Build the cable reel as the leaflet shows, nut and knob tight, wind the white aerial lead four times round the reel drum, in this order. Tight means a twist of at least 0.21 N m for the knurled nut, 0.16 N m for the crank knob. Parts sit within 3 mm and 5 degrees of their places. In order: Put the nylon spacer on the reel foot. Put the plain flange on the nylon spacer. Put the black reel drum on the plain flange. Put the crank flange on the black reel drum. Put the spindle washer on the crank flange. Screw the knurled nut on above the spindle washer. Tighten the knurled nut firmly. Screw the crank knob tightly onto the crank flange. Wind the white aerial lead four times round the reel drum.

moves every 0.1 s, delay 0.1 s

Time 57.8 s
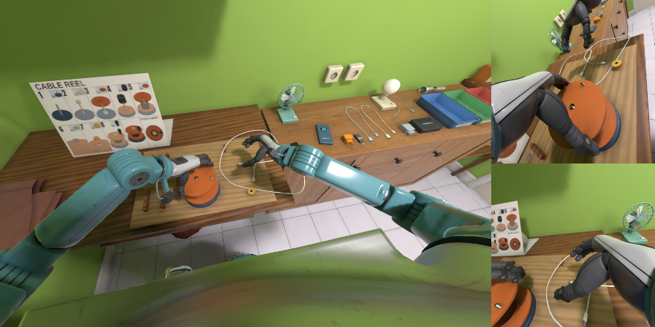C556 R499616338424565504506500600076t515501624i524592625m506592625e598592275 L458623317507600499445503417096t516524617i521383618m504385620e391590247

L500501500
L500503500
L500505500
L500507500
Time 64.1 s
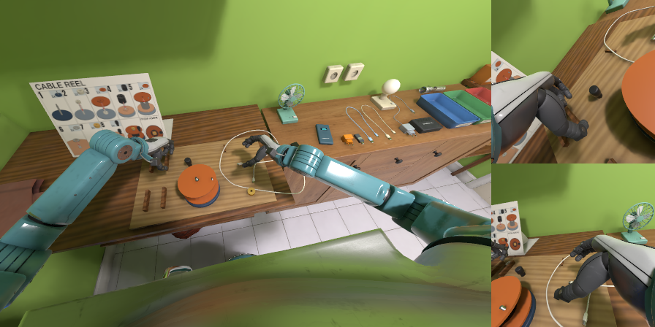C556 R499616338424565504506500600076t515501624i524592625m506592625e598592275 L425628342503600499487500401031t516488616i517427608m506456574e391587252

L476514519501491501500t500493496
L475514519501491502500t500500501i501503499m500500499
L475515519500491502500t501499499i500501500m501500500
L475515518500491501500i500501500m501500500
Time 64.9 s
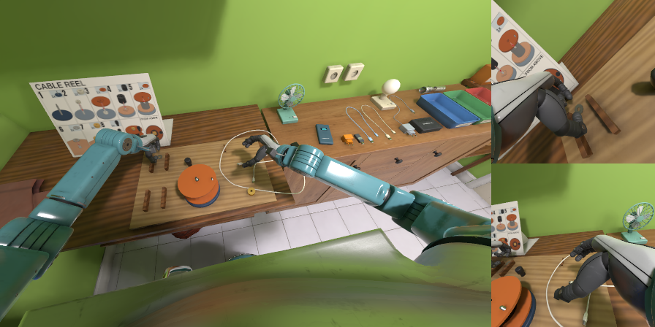C556 R499616338424565504506500600076t515501624i524592625m506592625e598592275 L405640357501600499511499401020t516478606i517430607m506456574e397586261

hold
hold
hold
hold
hold
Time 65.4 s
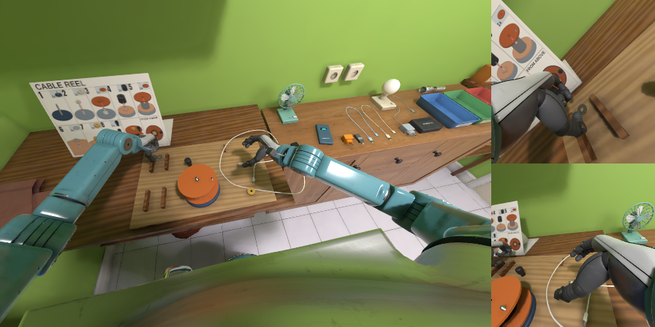C556 R499616338424565504506500600076t515501624i524592625m506592625e598592275 L403641358500600500514500401020t516478606i517429607m506456574e398586262

hold
L500501501500499500500
L500503501501498500500
L500505501502497501500
L500506501502496501500
L500505501
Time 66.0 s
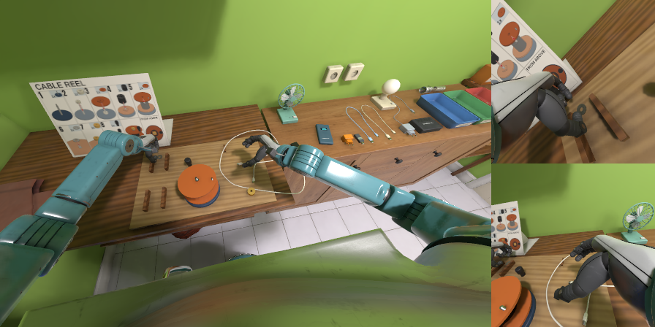C556 R499616338424565504506500600076t515501624i524592625m506592625e598592275 L403642359500600501516501401020t516478606i517429607m506456574e399587262

L500505501
L500506500
L500506500
L500506500
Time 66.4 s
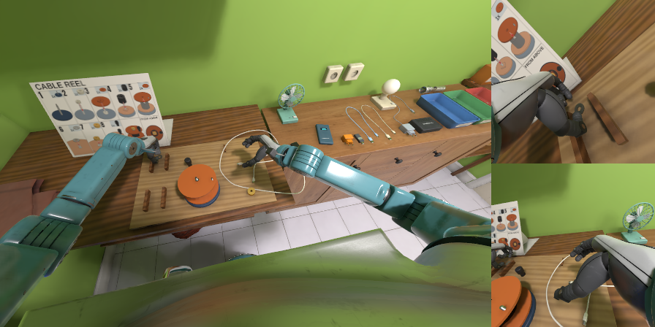C556 R499616338424565504506500600076t515501624i524592625m506592625e598592276 L403644359500600503519503402020t516478606i517429607m506456574e400587262

L500506500
L500506500
L500505500
L500505500
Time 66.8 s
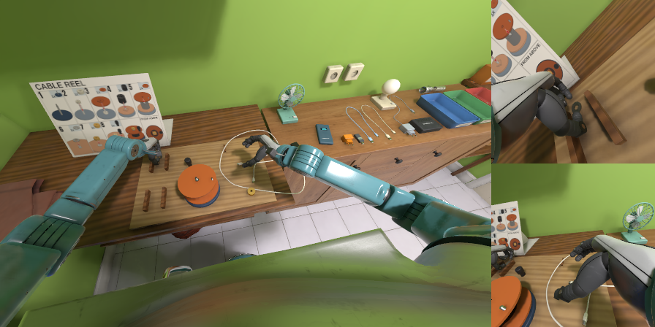C556 R499616338424565504506500600076t515501624i524592625m506592625e598592276 L403647359500600502518503402020t516478606i517429607m506456574e401588263

L500506500
L500500500
hold
hold
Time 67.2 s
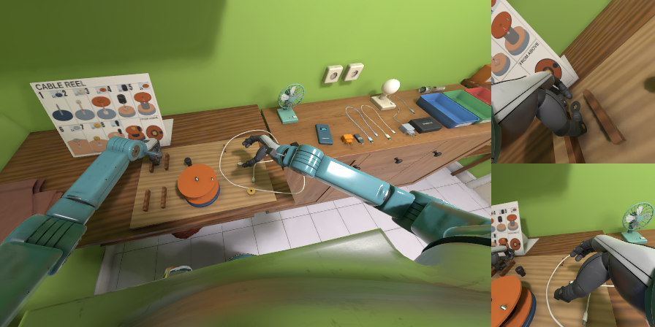C556 R499616338424565504506500600076t515501624i524592625m506592625e598592276 L403647359499600502518502402020t516477606i517429607m506456574e401588263

hold
hold
hold
Lt501496500i500504500
Lt501495500i500505500
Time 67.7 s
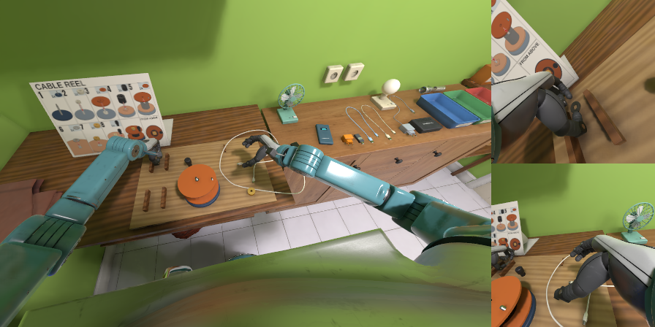C556 R499616338424565504506500600076t515501624i524592625m506592625e598592276 L403647359500600502519502402020t516478606i517429607m506456574e401588263

hold
Li500505500
Lt500498500i500505500
Lt500498500
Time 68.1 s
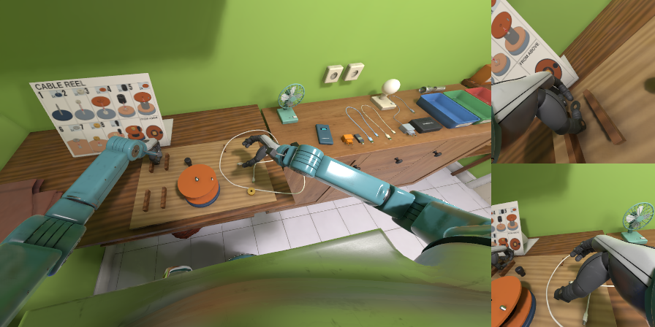C556 R499616338424565504506500600076t515501624i524592625m506592625e598592276 L403647359500600502519502402013t517473606i517435608m506456574e401588263

Lt500497500i500505500
Lt500497500i500505500
Lt500501500i500501500
Lt500498498i500502498m500500498
Lt501497498i501503498m500500497
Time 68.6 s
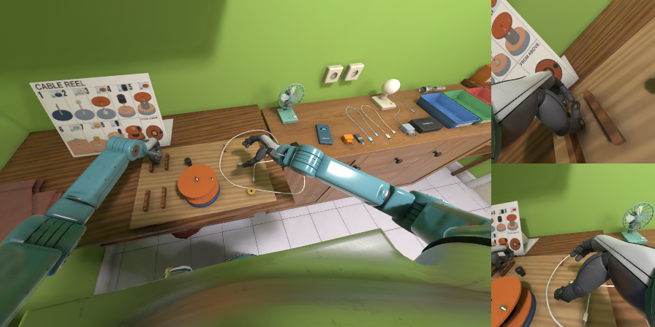C556 R499616338424565504506500600076t515501624i524592625m506592625e598592276 L403647359500600503519503402010t517472607i518438609m506456574e401588263

L500501500t501496498i501504498m500500497
L500501500m500500497
L500502500t500497499m500500497
Lm500500497
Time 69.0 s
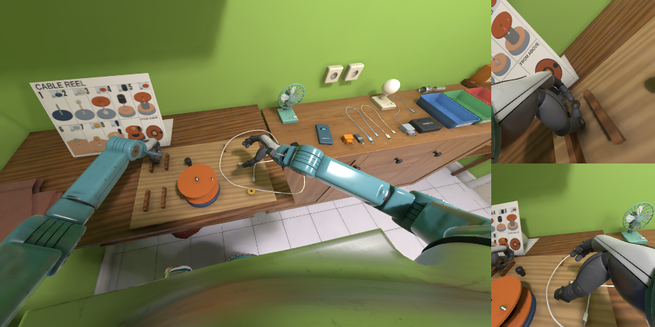C556 R499616338424565504506500600076t515501624i524592625m506592625e598592276 L403647359499600503519503402009t518471606i518437608m506456571e401588263

hold
Lm500500497
hold
hold
L500498500m500499498
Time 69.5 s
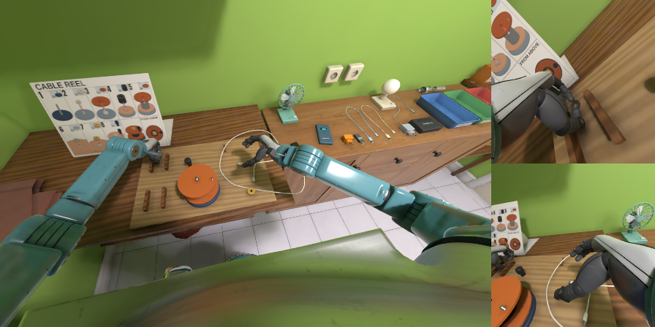C556 R499616338424565504506500600076t515501624i524592625m506592625e598592276 L403647359500600503519503402009t518471607i518437608m506456566e401588263

L500494500
L500491500
L502489499
L510486492500503500500
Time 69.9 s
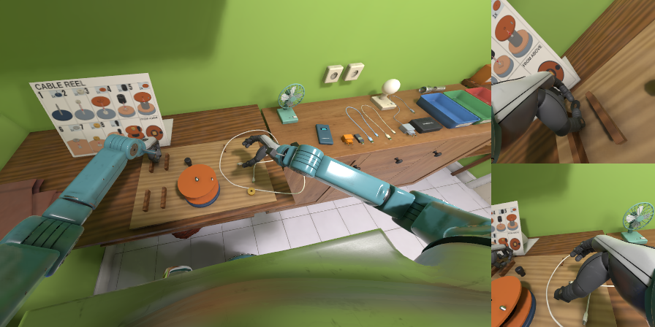C556 R499616338424565504506500600076t515501624i524592625m506592625e598592276 L403644359500600502519503402010t518471607i518437608m506455565e401588262

L520483484500508500500
L530481477500511500500
L535480474500513500500
L538479472499514500500
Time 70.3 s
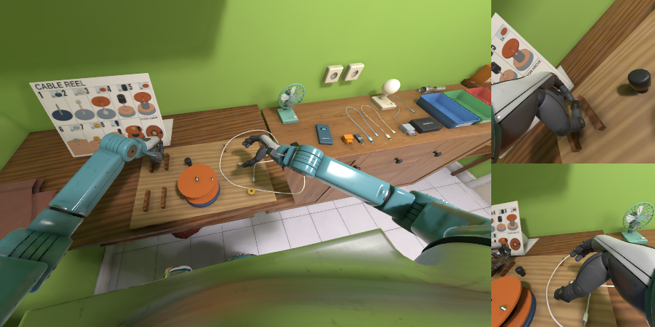C556 R499616338424565504506500600076t515501624i524592625m506592625e598592276 L413637352499600503507503400010t518471607i518437608m506455565e397589257

L538479471499514500500
L538479471499514500500
L538479472500514499500
L539479472500514499500
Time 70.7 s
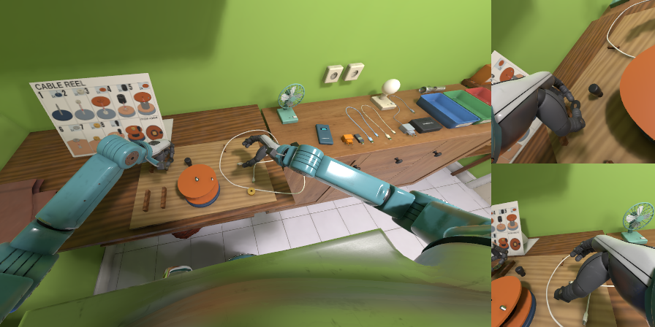C556 R499616338424565504506500600076t515501624i524592625m506592625e598592276 L429628340500600503487503401010t518471607i518437608m506455565e393590250

L538479472499514500500
L538479471499514500500
L538481472499513499500
L536490473499513499500
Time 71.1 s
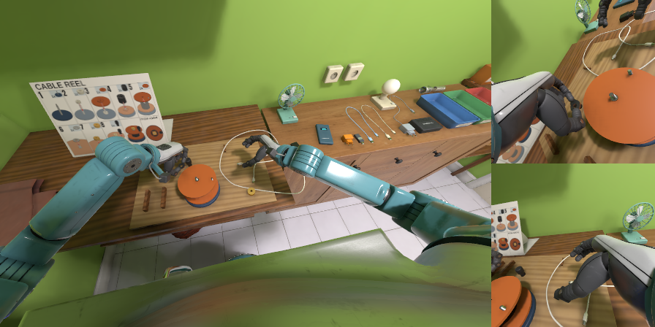C556 R499616338424565504506500600076t515501624i524592625m506592625e598592275 L445619327500600503468503405010t518471607i518437608m506455565e391589248

L532500476499512500500
L522506484500508500500
L512507492500504499500
L504504497
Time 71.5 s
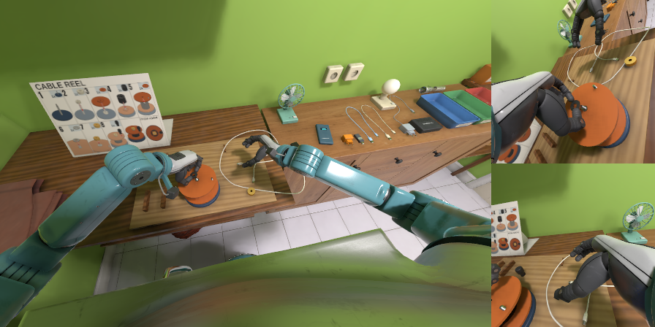C556 R499616338424565504506500600076t515501624i524592625m506592625e598592276 L456619319501600503455503411010t518471607i518437608m506455565e393591248

L501502499
hold
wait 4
L500500500499500501500
L500502500498500502500
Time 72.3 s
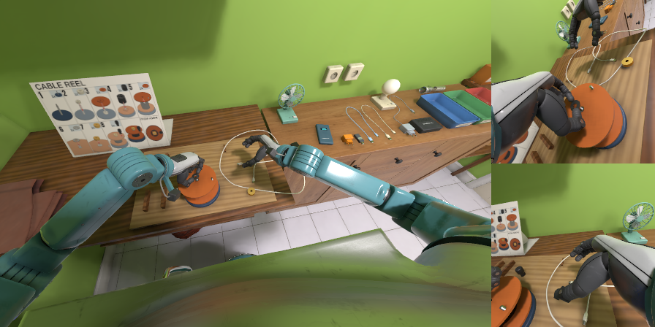C556 R499616338424565504506500600076t515501624i524592625m506592625e598592276 L457620318502600502454503411010t518471607i518437608m506455565e394592248

L500504500
L500505501
L500505500
L500505500
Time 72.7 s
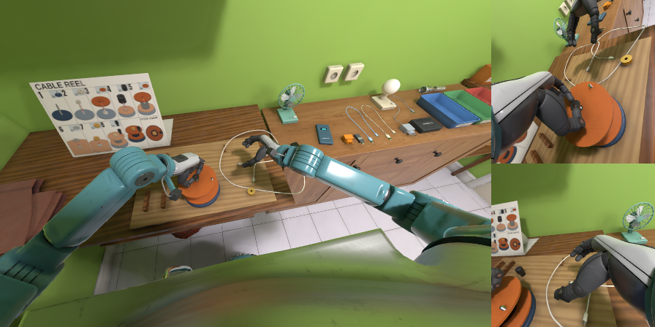C556 R499616338424565504506500600076t515501624i524592625m506592625e598592275 L456621318500600501454500411010t518471607i518437608m506455565e394592248

L500506500500500501500
L500506500
L500506500
L500506500
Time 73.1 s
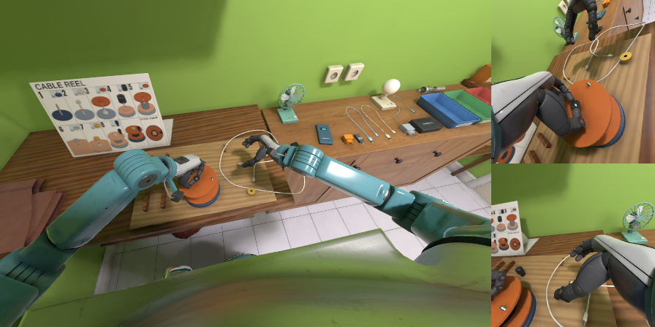C556 R499616338424565504506500600076t515501624i524592625m506592625e598592275 L456624318499600501454500411010t518471607i518437608m506455565e395593248

L500504500
hold
L500501500
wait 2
R500502498502495498500t500507500i499494500m500495500 Lt499498499i500502499
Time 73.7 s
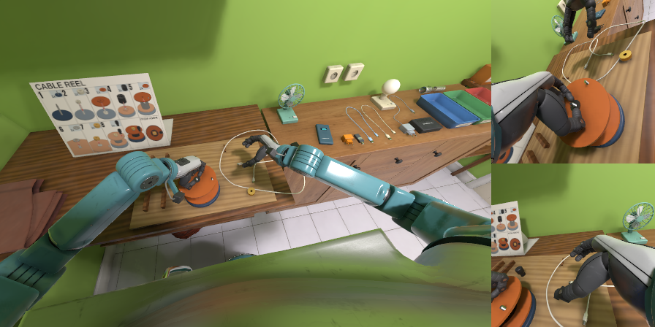C556 R499616338424565504506500600076t515501624i524592625m506592625e598592276 L456625318499600501454500411010t518471607i518437608m506455565e395593247

R501505495505489495500t500512500i499489500m500489500 Lt500500501i500501500
R501507492508483492500t500513500i500488500m500488500 L500500500t500501500i500499500
R501508490509479490500t500506500i500494500 L499499500500500499500t500502500i500498500e497497501
R501509490509478490500t500504500m500499500 L495494499500497497500t500503501i500497500
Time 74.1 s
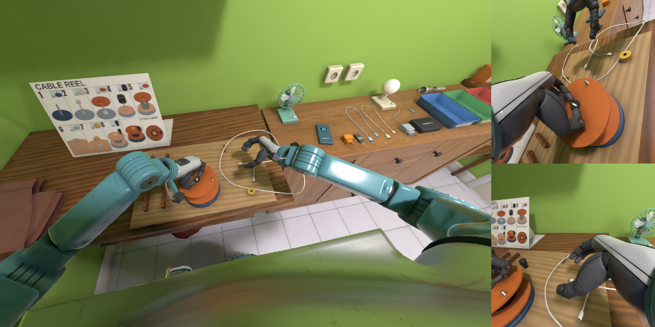C556 R500618336428570498491494599056t515511624i524582625m506583626e601588278 L456625318499600501454500411010t518471607i518437608m506455565e395593247

R501509490510477490500t499500500i500498500m500498500 L489489497501494494500t499505500i499494500m500501503
R501509489510477490500t500503500i500496500m500496500 L478489495502489489500t499503499m500501506
R501509488510477489500i500498500m500497500 L470490493502484484500m500500506
R501509488510477489500t501508499i500496499m500496499 L466491492502481482500t500500499m500500506
